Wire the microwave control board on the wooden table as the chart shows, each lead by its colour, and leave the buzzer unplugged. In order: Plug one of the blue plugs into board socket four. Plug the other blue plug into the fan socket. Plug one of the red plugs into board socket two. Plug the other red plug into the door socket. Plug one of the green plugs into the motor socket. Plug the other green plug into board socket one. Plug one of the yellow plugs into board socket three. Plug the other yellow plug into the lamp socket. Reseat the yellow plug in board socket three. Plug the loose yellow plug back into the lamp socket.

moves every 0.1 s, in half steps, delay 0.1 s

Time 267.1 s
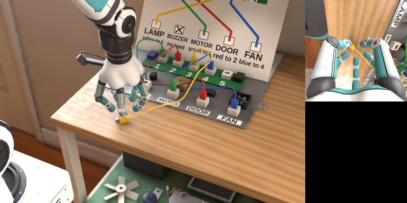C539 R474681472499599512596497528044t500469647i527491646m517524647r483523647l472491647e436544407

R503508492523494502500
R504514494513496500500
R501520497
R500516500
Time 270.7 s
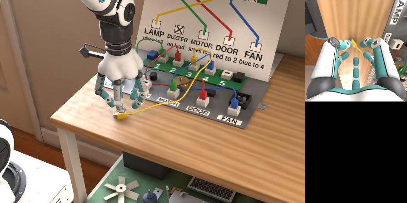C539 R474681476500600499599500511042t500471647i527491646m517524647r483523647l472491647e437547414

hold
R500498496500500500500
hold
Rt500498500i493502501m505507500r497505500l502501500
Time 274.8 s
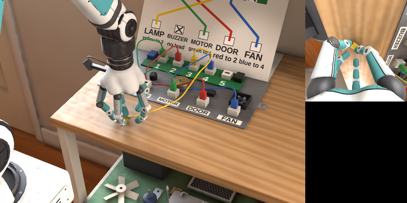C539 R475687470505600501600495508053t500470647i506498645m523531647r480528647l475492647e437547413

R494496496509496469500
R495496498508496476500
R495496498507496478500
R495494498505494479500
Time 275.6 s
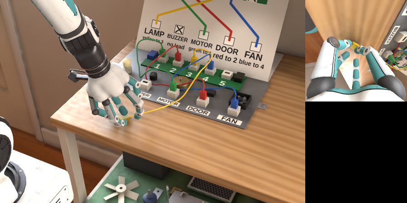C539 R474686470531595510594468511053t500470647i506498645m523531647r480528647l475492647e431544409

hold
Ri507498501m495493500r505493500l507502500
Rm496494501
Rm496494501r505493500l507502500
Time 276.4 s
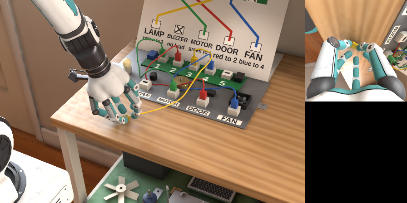C539 R474686470531595510594468511039t500470647i516495647m516522647r485520647l482494647e431544409

hold
hold
R501500502498488505500
R502500504496476511500
R504502504494474514500
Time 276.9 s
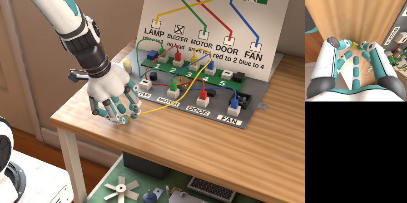C539 R474686470527596510594471518037t500470647i517494647m514520647r486519647l482494647e432544409

R506504504491476518500
R506506504490480521500
R506506504489486523500
R504506503489494523500
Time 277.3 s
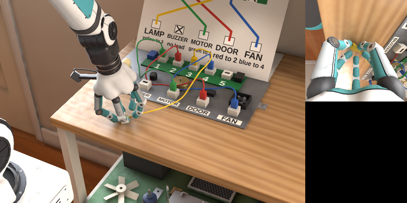C539 R475687471515599508593484533037t500470647i517494647m514520647r486519647l482494647e435545411

R503506501490498521500
R504504500491498518500t500500499
R504504500492500515500
hold
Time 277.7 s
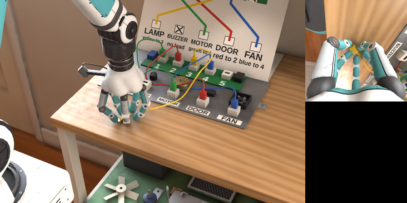C539 R475689472498600500593501537037t500470647i517494647m514520647r486519647l482494647e440549416

hold
Rr500501500
hold
Rt500500501
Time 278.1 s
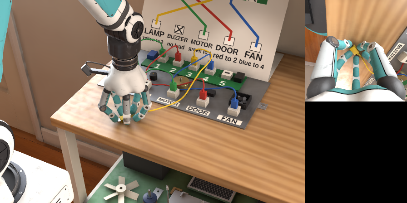C539 R475689472495600498593505536037t500470646i517494647m514520647r486519647l482494647e442549417

hold
R501500497t500500501
hold
R498502496501500497500t500501500
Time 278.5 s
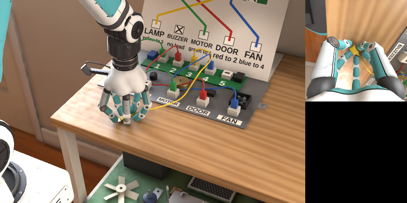C539 R475689472495600498593505536037t500469647i517494647m514520647r486520647l482494647e442549417

Rr499500500
hold
Rt500501499r498499500
Rm501500500
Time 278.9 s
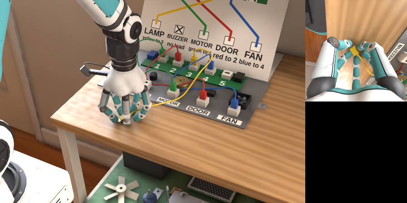C539 R475689472496600499593504536037t500470647i517494647m514520647r486520647l482494647e441549417

Rt500500499r497499500
Rt500499499
Rt500498500m502500500r499500500
hold
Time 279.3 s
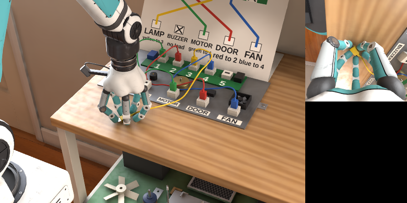C539 R475689472496600499593504536036t500470646i517494647m514520646r484519646l482494647e441549417

hold
Rt500500501i496501500m500500501r502502501l504501500
Rm499501501r504503501
Rm498501501r505504501
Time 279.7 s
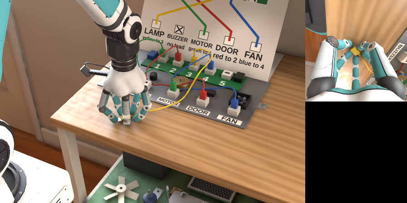C539 R475689472496600499593504536037t500469646i517494647m515519646r485519646l483494647e441549417

Ri496502500r504504501l504502500
Rm498501501r501502501
Rr497500501
hold
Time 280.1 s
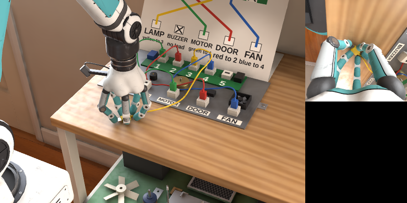C539 R475689472496600499593504536037t500469647i514496648m513520647r489522647l485495648e441549417

hold
hold
R504500500
R510498502
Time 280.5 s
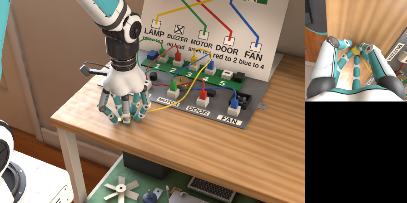C539 R475689472496600499593504536037t500469647i514496648m513520648r487521648l485496648e441549417

R515498503
R515498503i493501497m502499499r499499499
Ri492500497l504501499
R502498499i492500496l505501498
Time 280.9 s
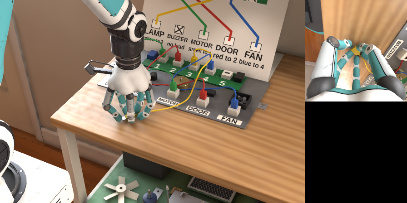C539 R478689473496600498593504536037t500469647i514496648m513520647r486521647l485496649e442550418

Ri491500496
R501500497i490500496
Ri491500496
hold
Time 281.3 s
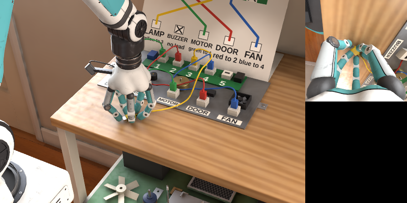C539 R478689473496600499593504536037t500469647i512496648m514519647r486520647l485496649e443550418

Ri499501499l503500499
Ri500501500l501500500
Rt500499500i501500500l499500500
Rm501501500r499501500
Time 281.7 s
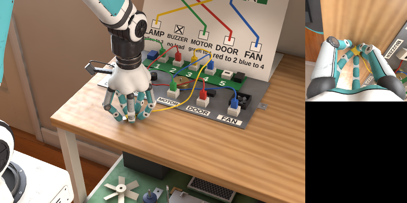C539 R478689473496600498593504536037t500469647i514496649m515519647r486520647l485496649e443550418

Rt500498500i500499499m501502500r499502500l498499500
Rt500498500i501499499m502502500r498502500l498499500
Rt500497500i502498499m502503500r498502500l496499500
R499498498t500499500i502498499l495499500
Rt500501500i501499500
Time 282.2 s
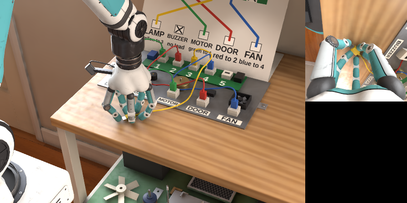C539 R478689473496600498593504536042t500467647i515495648m516521647r484522647l483496648e443550418

Rt500502500i501500500l498499500
Rt500503500i503499500l499499499
R501496497t500503500i505499500l498498499
R501488497
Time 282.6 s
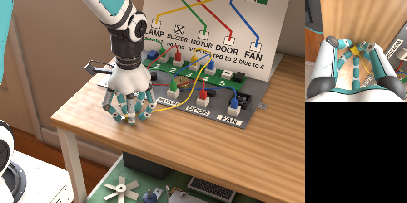C539 R478689473496600499593504536043t500468647i517494647m517523647r483523647l480494648e442550418

R501480497i504499500
R504470503501504497500t500501500i505498499l496498499
R509460509502510495500t500502500i506498499l495498499
R509464509503512492500
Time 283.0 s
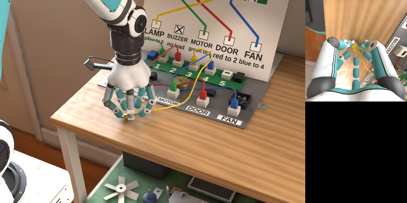C539 R478685473497600499594503535042t500470647i522493647m517523647r483523647l478493647e441548416

hold
hold
R501498497
hold
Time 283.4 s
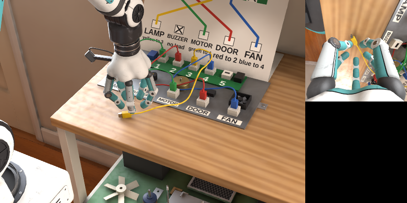C539 R479681475501600500595499530041t500472647i526491646m517523647r483523647l473491647e439547413

Rt500497500i494502501m505507500r496505500l502501500
hold
Rt500498500i494502501m504506500
Ri493502500
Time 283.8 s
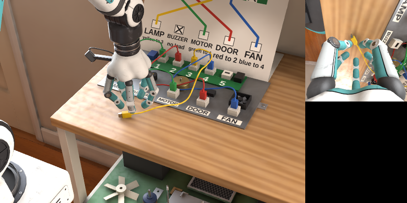C539 R479680475501600500595499530048t500470647i523492648m520527647r481526647l474492647e439547413

Ri493502500
Ri493502500
Ri493502500
Ri493503499
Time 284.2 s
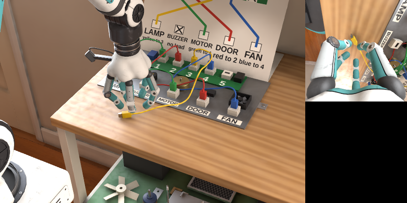C539 R479680475501600500595499530052t500469647i516494648m522530647r479528647l475492646e439547413

Ri491503497
hold
hold
Rt500488500i507498501l506502500
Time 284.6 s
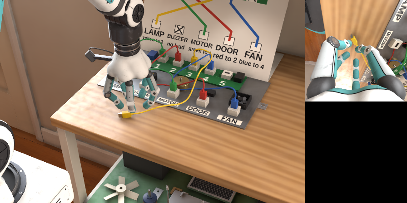C539 R479680475501600500595499530052t500469647i508497646m522530647r479528647l475492646e439547413

Ri507498501
hold
Ri507498500
Ri507498500
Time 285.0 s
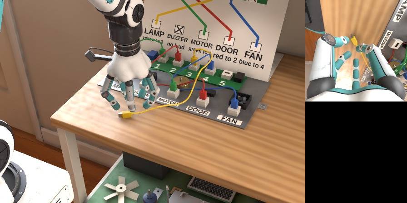C539 R479680475501600500595499530059t500458647i512496646m522530647r479528647l480494647e439547413

hold
Ri506498501
hold
hold
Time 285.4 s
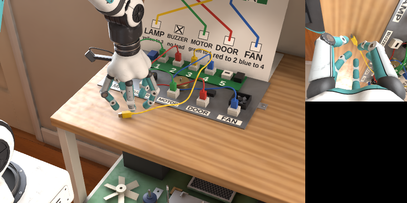C539 R479680475501600500595499530060t500458647i519494646m522530647r479528647l481494646e439547413

R488514499500514500500
R479528502500526500500
R485530501500522500500
R495526498500512500500
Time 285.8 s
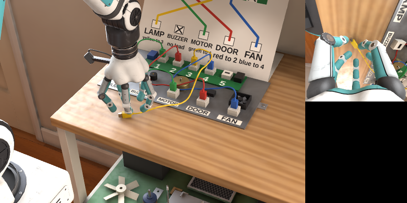C539 R477684475501600500598499521060t500458647i522493647m522530647r479528647l481494646e439548415

R500522496501506502500
R500516496
hold
R499500498
